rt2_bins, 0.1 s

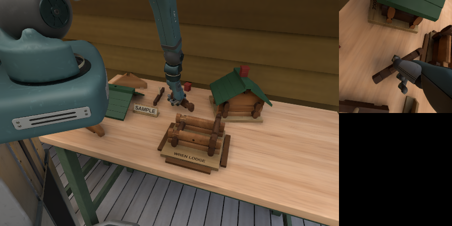R 439 362 853, -29 52 -80, 39 -70 -60, 0, tips 59 91 72, 22 52 78, 6 33 82. Base. Camera 132 -428 1375, 30 76 -57, 93 -35 2

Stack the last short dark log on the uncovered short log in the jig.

0 126 120 137 128 128 114 255 130 127 129 128 128 128 128 128 128 128 128 128
